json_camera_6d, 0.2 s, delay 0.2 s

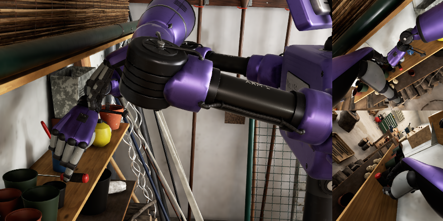R -348 225 1417, -36 92 17, -3 17 -98, 5, tips 24 63 216, 30 110 218, 10 79 109, -17 75 98, -39 74 89. L -131 -24 1299, -3 97 25, 100 5 -6, 168, tips 26 18 216, 37 -182 218, 7 -183 219, -22 -184 213, -49 -181 180. Camera 657, 3 -97 -25
{"right": {"position": [-0.348, 0.225, 1.417], "rotation": [0.934, 0.355, 0.038, -0.027, 0.175, -0.984], "gripper": 0.005, "thumb": [0.024, 0.063, 0.216], "index": [0.030, 0.110, 0.218], "middle": [0.010, 0.079, 0.109], "ring": [-0.017, 0.075, 0.098], "little": [-0.039, 0.074, 0.089]}, "left": {"position": [-0.131, -0.024, 1.299], "rotation": [0.073, -0.248, 0.966, 0.997, 0.050, -0.062], "gripper": 0.168, "thumb": [0.026, 0.018, 0.216], "index": [0.037, -0.182, 0.218], "middle": [0.007, -0.183, 0.219], "ring": [-0.022, -0.184, 0.213], "little": [-0.049, -0.181, 0.180]}}

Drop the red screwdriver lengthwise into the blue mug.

{"right": {"position": [-0.356, 0.192, 1.432], "rotation": [0.827, 0.546, 0.132, 0.028, 0.195, -0.980], "gripper": 0.000, "thumb": [0.027, 0.081, 0.210], "index": [0.030, 0.093, 0.213], "middle": [0.011, 0.079, 0.110], "ring": [-0.018, 0.075, 0.098], "little": [-0.038, 0.074, 0.089]}, "left": {"position": [-0.131, -0.024, 1.300], "rotation": [0.073, -0.248, 0.966, 0.997, 0.051, -0.062], "gripper": 0.168, "thumb": [0.026, 0.018, 0.216], "index": [0.037, -0.182, 0.218], "middle": [0.007, -0.183, 0.219], "ring": [-0.022, -0.184, 0.213], "little": [-0.049, -0.181, 0.180]}}
